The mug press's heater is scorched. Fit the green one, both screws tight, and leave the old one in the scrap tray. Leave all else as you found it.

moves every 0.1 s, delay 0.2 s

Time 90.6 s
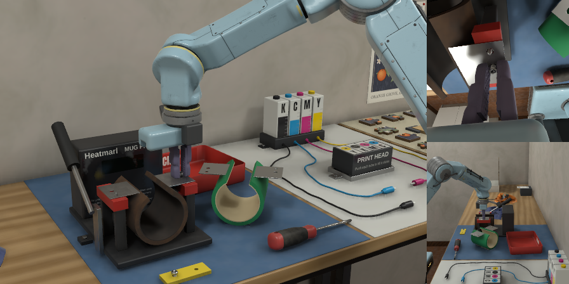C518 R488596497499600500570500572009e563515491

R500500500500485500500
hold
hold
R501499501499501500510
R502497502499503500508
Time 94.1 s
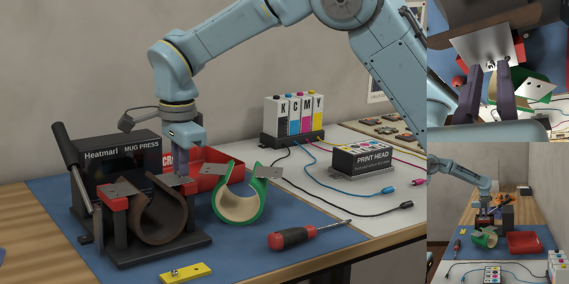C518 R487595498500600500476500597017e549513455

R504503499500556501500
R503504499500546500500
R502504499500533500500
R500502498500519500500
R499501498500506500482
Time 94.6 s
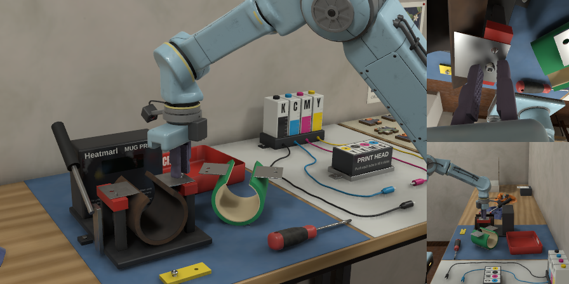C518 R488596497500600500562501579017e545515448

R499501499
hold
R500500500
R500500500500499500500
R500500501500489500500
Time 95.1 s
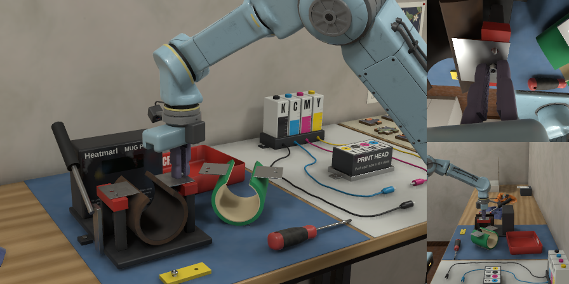C518 R488597497499600499566501575009e545515447

R499500501500477500500
R499500501500462500500
R498500501500450500500
R498500501500444500500
R498500500500443500500
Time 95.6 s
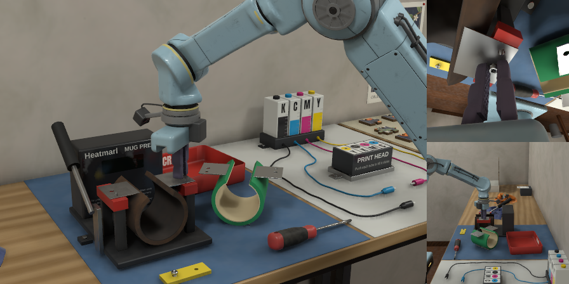C518 R487597497500600500517500599009e547514452

R498500500500443500500
R498500499501444500500
R498500499501443500500
R498500498500442500500
R499500498500444500500
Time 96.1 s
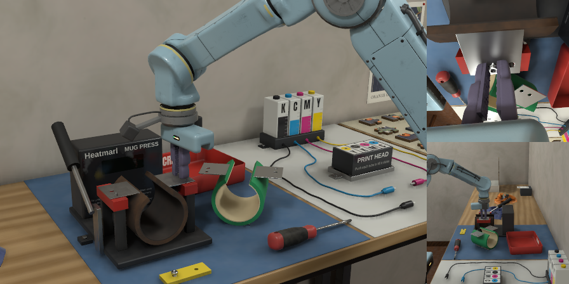C518 R486596497499600501421499561009e551512460

R500500498500444500500
R500500498500443500500
R501500498500443500500
R501500498501444500500
R501500498501446500500
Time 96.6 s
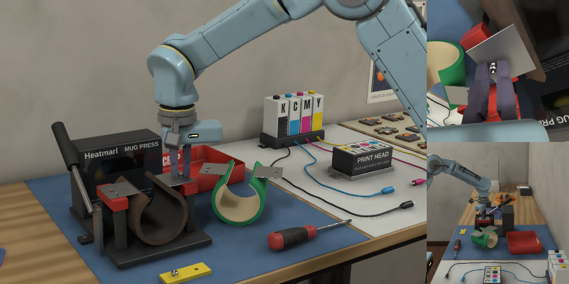C518 R486596495499600500409499459009e555511468

R502500498500447500500
R502500499500445500500
R502500499500445500500
R503500500500445500500
R503500500500446500500
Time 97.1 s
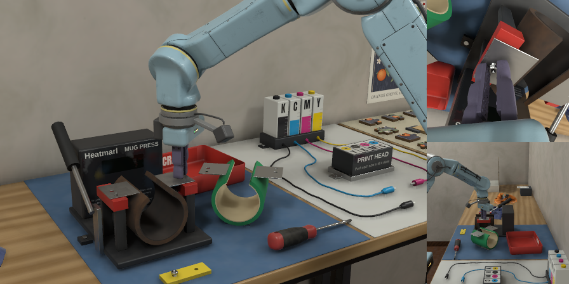C518 R487596495499600500489500401009e558511474

R503500501500446500500
R502500501500446500500
R502500501500446500500
R502500502500446500500
R501500502500446500500
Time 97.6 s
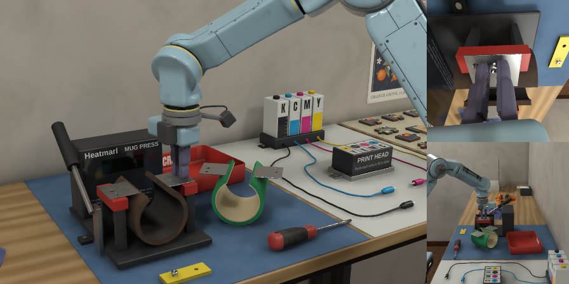C518 R488596495499600500580501440009e561511481

R501500502500446500500
R500500503500446500500
R500500503500446500500
R499501502500448500500
R499501502500450500500
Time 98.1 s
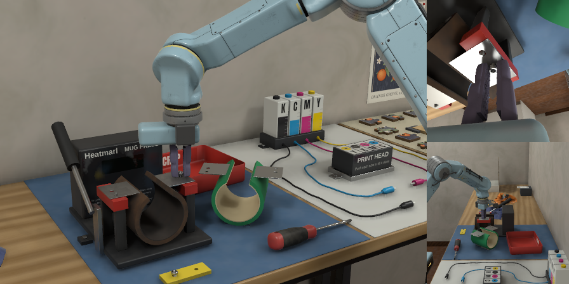C518 R488596496499600500593501537009e563514489

R499500501500459499500
R499500501500469499500
R499499501500483500500
R500498500
hold
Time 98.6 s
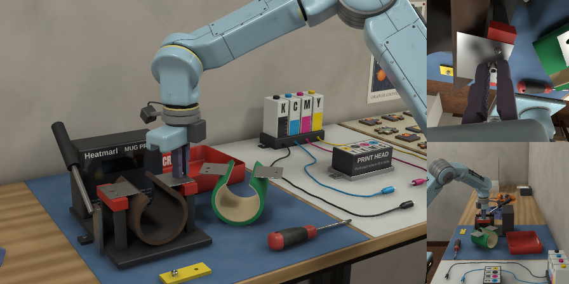C518 R488596497500600501549500587009e564516494

hold
hold
R500498500
R500495500500501500500
R500492497500507500500
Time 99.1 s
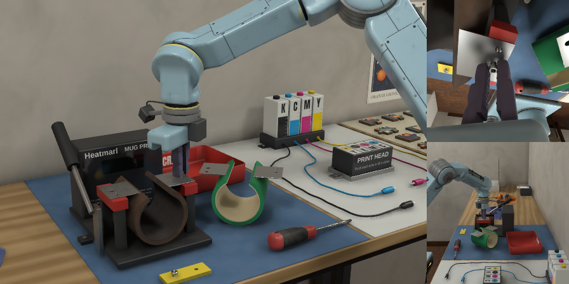C518 R488595497500600501549500587009e564516494

R501492493500516500500
R504495487500529500500
R505498481499540500500
R505500478500546500500
R506501478500547500500
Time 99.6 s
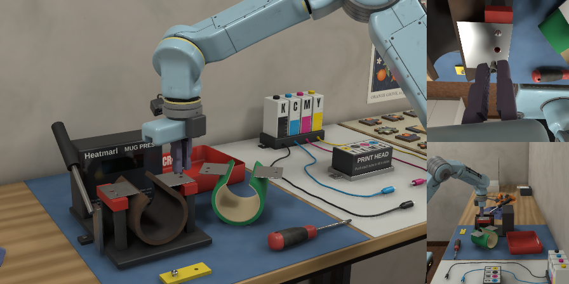C518 R489592492499600500581500559009e565512488

R506501478500547500500
R506501479500548500500
R505502479500548500500
R505503479500548500500
R505504479500547500500
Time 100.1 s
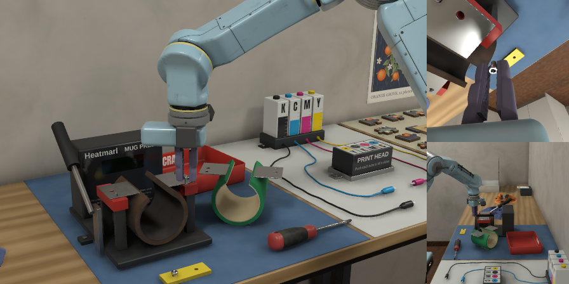C518 R492593480499600500596501474009e566507476

R504509480500546500500
R503513482500546500500
R501517483500547500500
R501519483500545500500
R500521483500544500500
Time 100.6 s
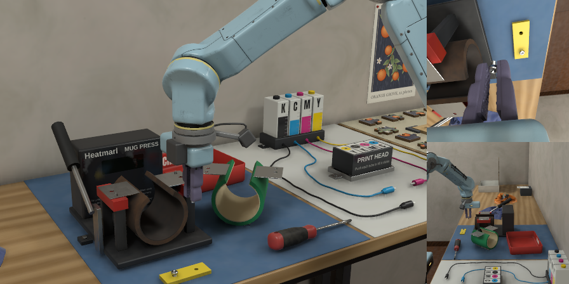C518 R494599469499600500540501408009e564505467

R500524484500545500500
R500526485500546500500
R500527488500540500500
R500528491500534500500
R500522495500525500500
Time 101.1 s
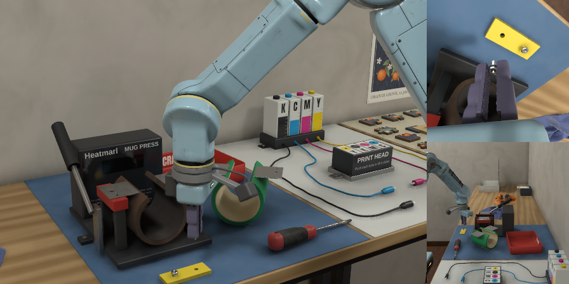C518 R494613461499600500460500408009e556508459

R501514496500516500500
R500507498500508500500
hold
hold
hold
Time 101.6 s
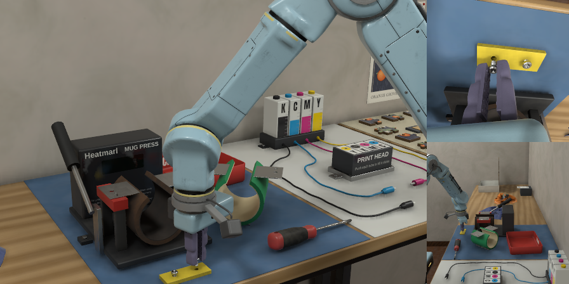C518 R494620459499600501437500423009e552511457

R500501500
R500502500
R501503500
R501504500
R500504500
R500504500
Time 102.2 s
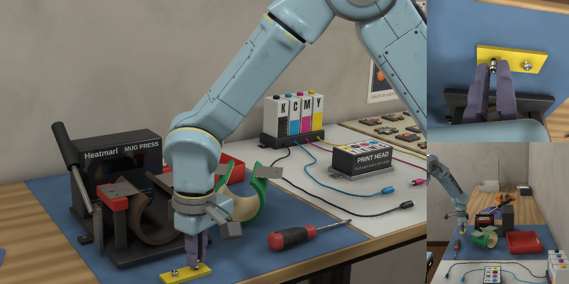C518 R494621459499600501437500422009e551511457

R500504500
R500504500
hold
hold
hold
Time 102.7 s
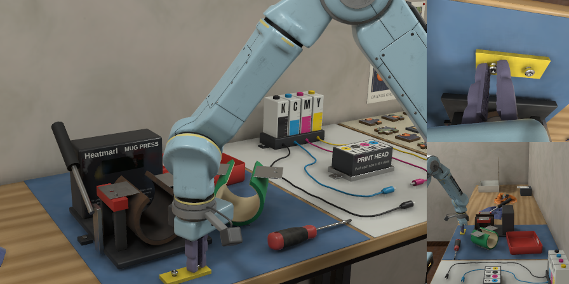C518 R494623459499600501437500422009e550512457

R500500499500500500510
R499499499500500500508
R499497499
R499494500
R498487502
R496478506500501500494
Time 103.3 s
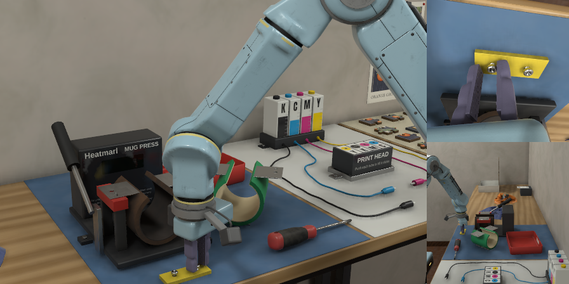C518 R494622459499600501437500422017e550512457

R492469511502504502500
R487463515504508504500
R481460518506513507500
R477461522509517508500
R474467526511517509500
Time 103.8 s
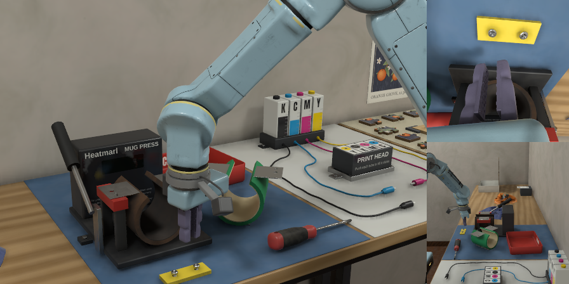C518 R489606464495600505430500428011e558507455

R474475528512515509500
R477486530512510508500
R479493530512505508500
R482498528511502507500
R485500524510500506500
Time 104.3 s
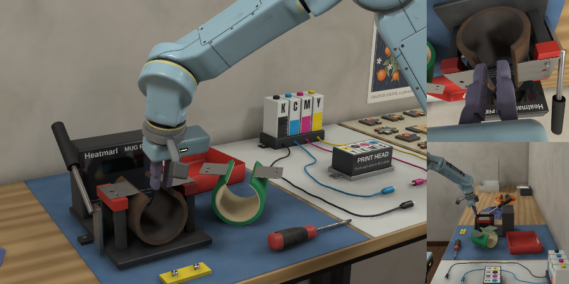C518 R476593479483594528414499448011e556508451

R489501517507499504500
R494501511504500503500
R497500506
R499500502501500500500
hold
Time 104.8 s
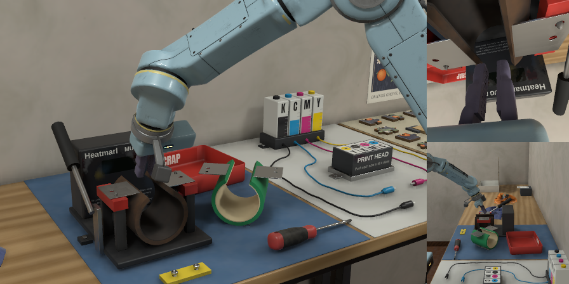C518 R470592489475588540414499449011e552510450

hold
R500509499
R500518499
R500522500
R501521500
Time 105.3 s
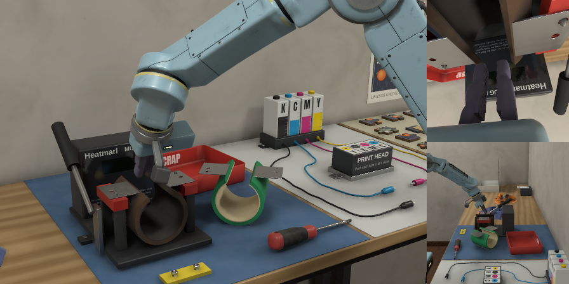C518 R470595489476588540414500449011e551511450

R499513498
R498505498500500500516
R498501499
R499499500
hold
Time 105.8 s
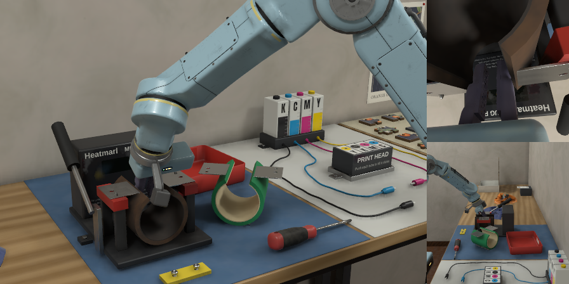C518 R470602488475588540414500449015e548513449

hold
hold
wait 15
R500497500
R500493500
R500484500
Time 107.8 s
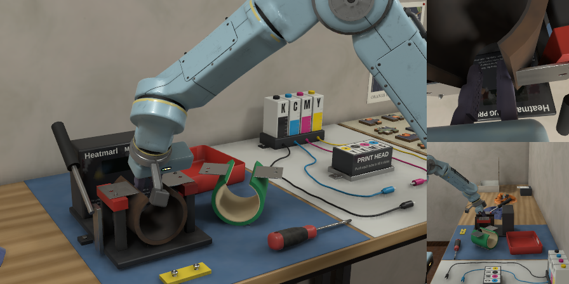C518 R469602488476588540414500449018e548513449

R500475500
R501466499
R502459501
R506460506
R512463513
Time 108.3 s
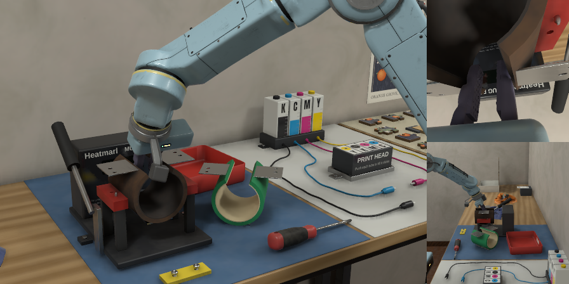C518 R470587489476588540414500449018e554509450

R522470523500499500500
R529479531
R534484536500499500500
R537485539
R537487540500499500500
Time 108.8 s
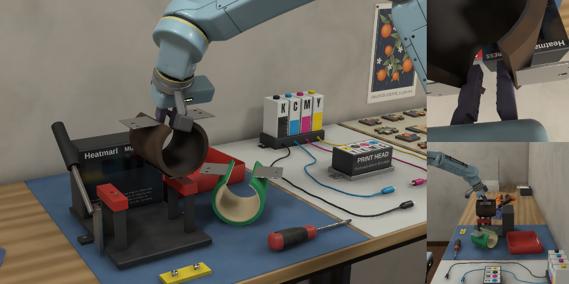C518 R482573502475588540415500448018e567502455

R534490541501498500500
R526495543501497500500
R515502544500497500500
R503511546500497500500
R495516548500496500500
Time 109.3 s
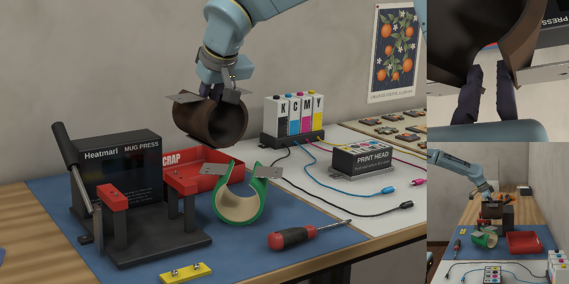C518 R498570526473588539417500444018e576499463

R491521547500496500500
R490523543501497500500
R490525538
R491527534500499500500
R492525528
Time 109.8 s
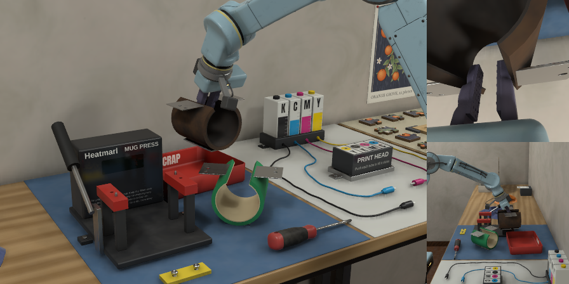C518 R494582550471588538421500439018e565509480

R494521524
R495515517
R497509510
R499503504
hold
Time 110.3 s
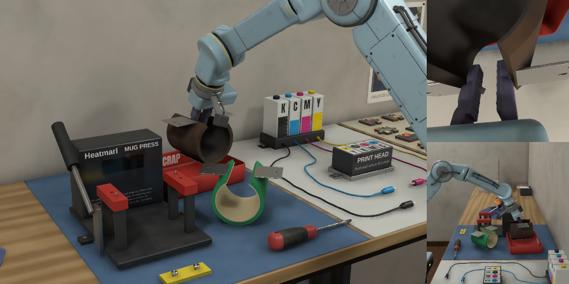C518 R491593562471588538421500439018e559517490

hold
hold
hold
hold
hold
R500499500
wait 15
R496499500
R491499501500501500500
R487503501
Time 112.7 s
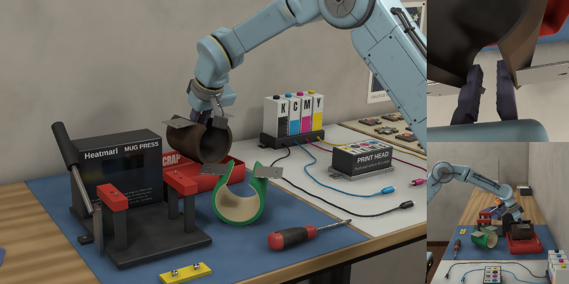C518 R490593562471588538421500439018e559518490

R486508502500501499500
R490517501
R495523500
R500522500
R500517500
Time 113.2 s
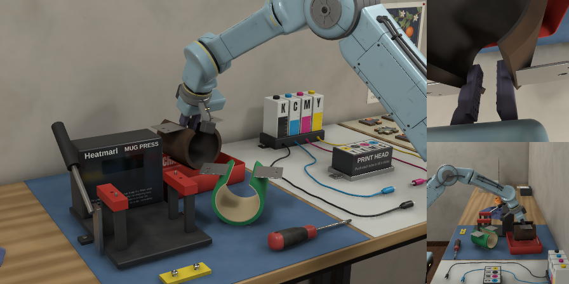C518 R484599563472588538420500440018e553523492

R500510499
R501504499
R501501500
hold
hold
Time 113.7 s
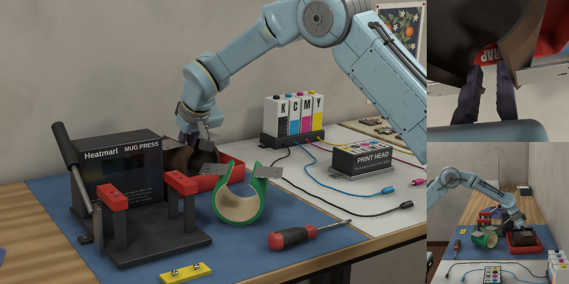C518 R484605563471588538420500440018e551525493

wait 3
R502501500500500500494
R502500501
R502499501500500500493
R500495500
R501488499500501500500
R503482498500502499500
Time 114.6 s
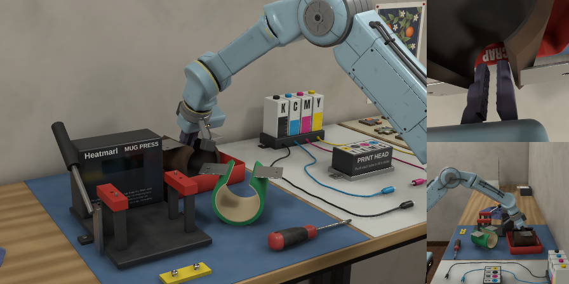C518 R485605563471588538420500440010e552524493

R507480490497506498500
R514481480494511496500
R522486468491517495500
R528492458487523494500
R531496452485526494500
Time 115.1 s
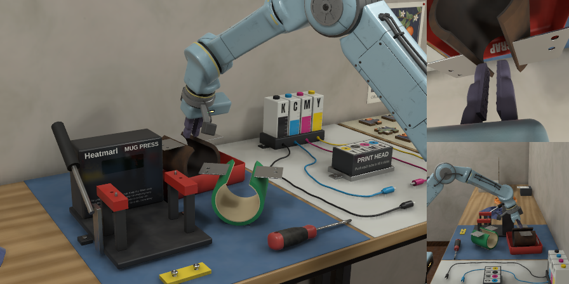C518 R491595555482592534411500454010e554518485

R532498450484527495500
R532501449484526497500
R529503452485524498500
R525506458487519499500
R520508466491514500500
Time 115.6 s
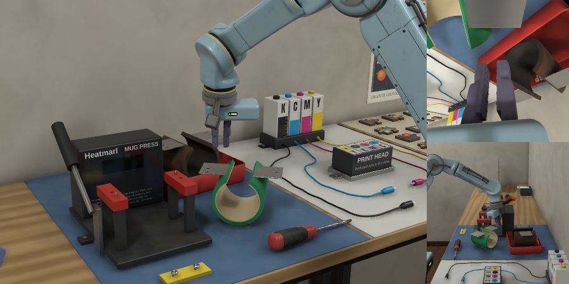C518 R507595528499599511400499501010e561509473

R515507477494509500500
R509505486497504500500
R504503494498502500500
R501501497499501500500
hold
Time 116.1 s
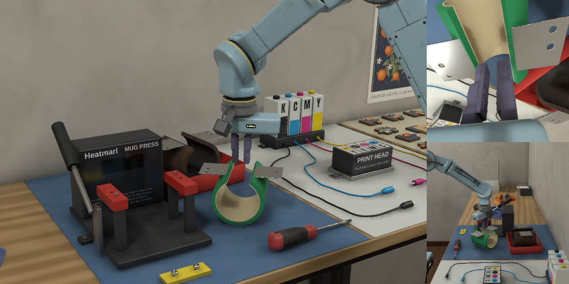C518 R514598517500600501401500516010e565505469

hold
R500509500
R499518500
R499522501
R499519500
R498512500
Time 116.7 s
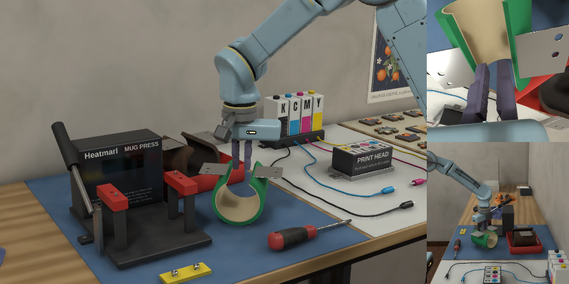C518 R514603517500600501401500516010e563507471

R496506501500500500518
R497500501
hold
hold
hold
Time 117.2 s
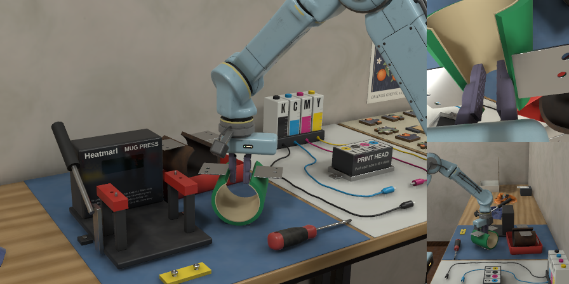C518 R513608517500600500401500516022e560508472

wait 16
R500496500
R500491500
R499480499500499500500
R498468498
R496456497500498500500
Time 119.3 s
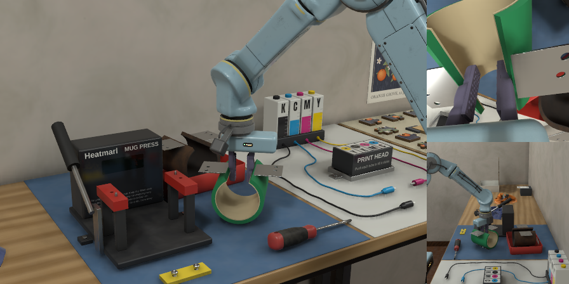C518 R513605517500600500401500516022e562507471

R493450495500496500500
R486455490500492500500
R478466484500487500500
R466478476500480500500
R458487469500475501500
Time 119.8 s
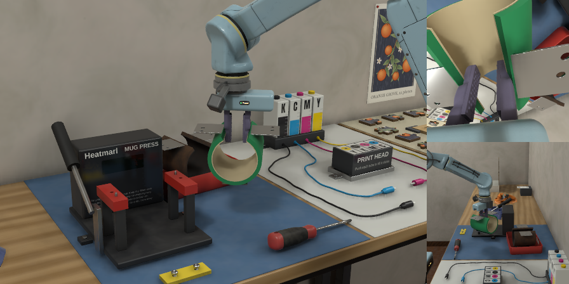C518 R508583514500600500400500506022e568503466

R455494467500473500500
R456494467500473500500e475512493
R457497469500478501500
R459501470500483501500
R467507476500490500500
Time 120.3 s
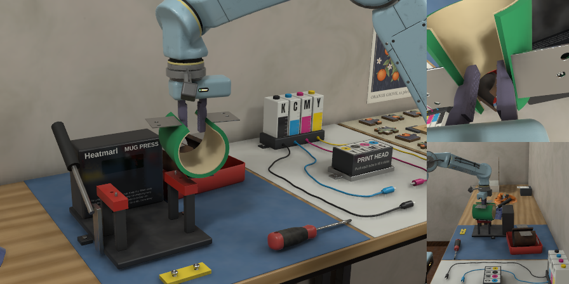C518 R485577497499600500408499460022e556509463

R475512482
R485517490
R493520494500500500500
R499516498
R500510500
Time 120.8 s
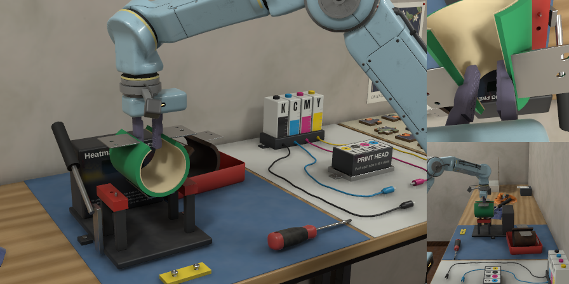C518 R471584486499600500414499449021e546515461

hold
hold
hold
hold
hold
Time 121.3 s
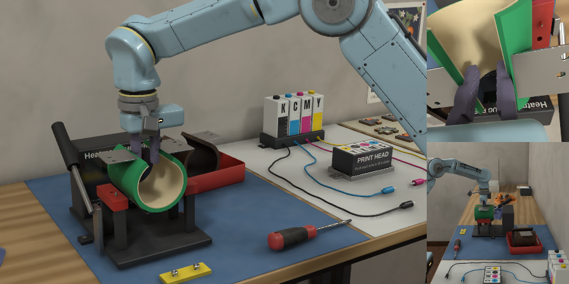C518 R470588486499600500414499449021e546516462

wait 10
R500501500
R501504500
R501510500501500500500
R500515500
R500519500
R501521500
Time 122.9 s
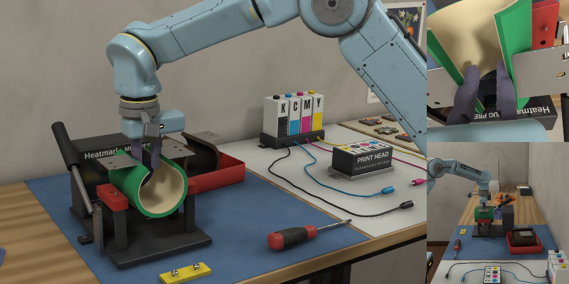C518 R470592486499600501414499449021e545517462

R501518500
R500514500
R500509500
R500507500
R500504500
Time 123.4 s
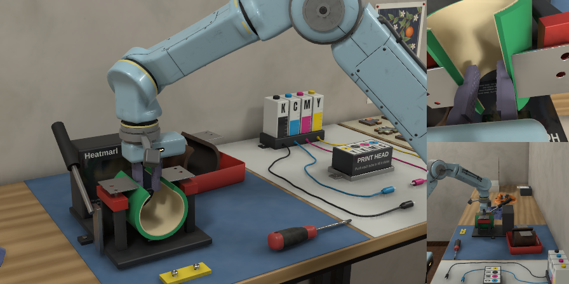C518 R470602486499600501414499449022e542519462

R500503500
hold
hold
hold
hold
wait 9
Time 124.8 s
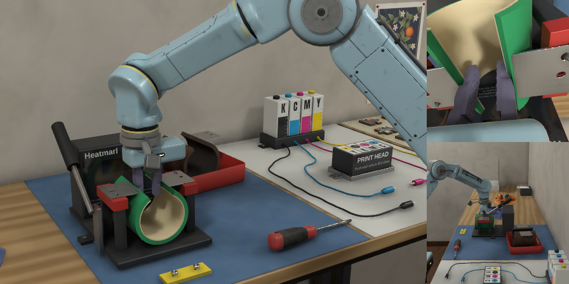C518 R471603486498600501414499449021e542519463

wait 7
R501501500500500499490
hold
R501499501
R501495501
R502487500
R501480496500500500509
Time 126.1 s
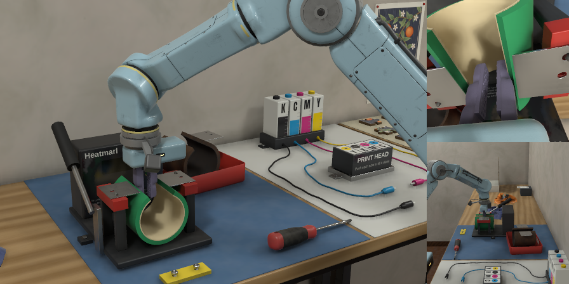C518 R471602486499600501414500448011e542519463

R501480486
R502484474
R504492459
R506502451500499500500
R511514453500496500500
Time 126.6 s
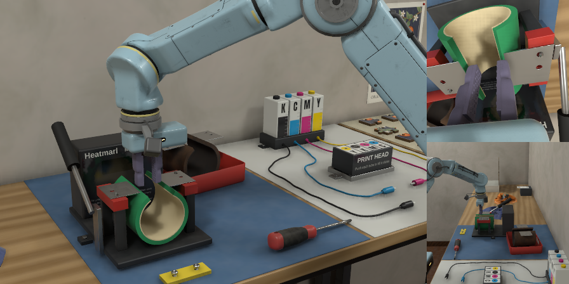C518 R472594475499600501414500449020e547514457

R516523461500493500500
R520532471499488500500
R522537479499483499500
R518536487500477500500
R512531490500474500500
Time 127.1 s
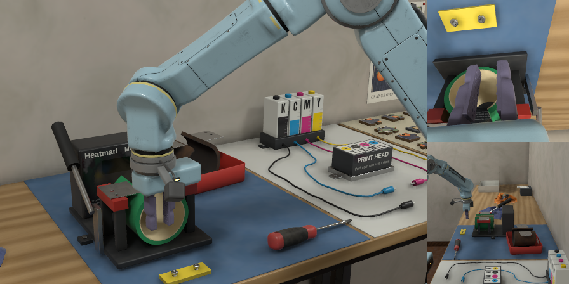C518 R481608456499600500425500434020e549512450

R508522494500479500500
R505514497500485500500
R502506499500492500500
hold
R500500500
